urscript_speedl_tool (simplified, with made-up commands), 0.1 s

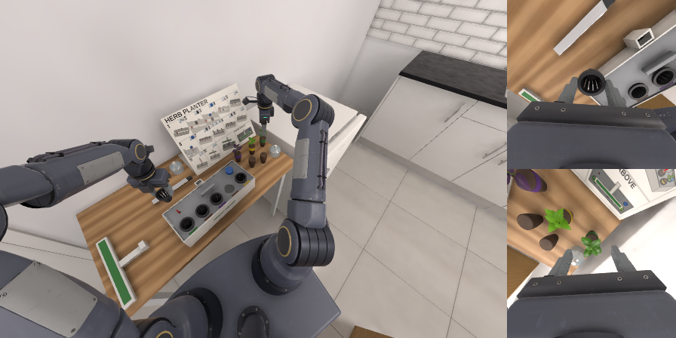R 51 576 685, 0 100 0, 0 0 100, 74. L -339 560 301, 0 100 0, 100 0 3, 52. Base. Camera 709, 0 81 59, 100 0 0

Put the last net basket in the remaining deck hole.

right: speedl(in_tool([0.000, 0.000, 0.000, 0.00, 0.00, 0.00]), a=5)
right: rq_move(84)
left: speedl(in_tool([0.052, 0.222, -0.071, 0.00, 0.00, 0.00]), a=5)
left: rq_move(154)
set_base([0.000, 0.000, 0.00])
